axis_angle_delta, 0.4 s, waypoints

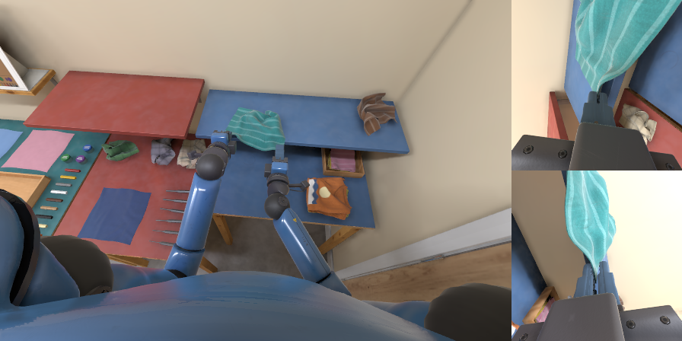R 562 -27 1137, 99 1 -10, 10 0 99, 10. L 590 162 1158, 89 0 -46, -46 -4 -89, 2. Base. Camera 98 7 1755, 51 6 -86, 11 -99 0

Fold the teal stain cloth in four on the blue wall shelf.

right position: -0.1 -0.1 0.1; rotation: -0.22 0.96 -0.19 1.2; gripper: 0.1
left position: -0.3 -0.1 0.1; rotation: 0.01 -0.11 -0.99 0.3; gripper: 0.0
base: 0.0 0.0 0.0
